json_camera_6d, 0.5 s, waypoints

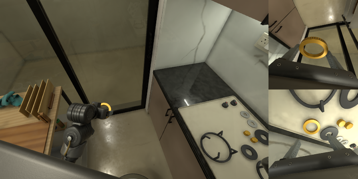R 819 316 625, 19 40 90, -82 -43 37, 90. L -172 115 667, 14 12 98, -97 -19 16, 91. Base. Camera 770, 0 -65 -76
{"right": {"position": [0.819, 0.316, 0.625], "rotation": [-0.532, 0.810, -0.245, -0.825, -0.431, 0.366], "gripper": 0.090}, "left": {"position": [-0.172, 0.115, 0.667], "rotation": [-0.203, 0.975, -0.095, -0.969, -0.186, 0.163], "gripper": 0.091}, "base": [0.000, 0.000, 0.000]}

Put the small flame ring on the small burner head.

{"right": {"position": [0.819, 0.333, 0.645], "rotation": [-0.530, 0.812, -0.243, -0.825, -0.428, 0.370], "gripper": 0.090}, "left": {"position": [-0.172, 0.114, 0.667], "rotation": [-0.203, 0.975, -0.093, -0.969, -0.186, 0.163], "gripper": 0.085}, "base": [0.000, 0.000, 0.000]}
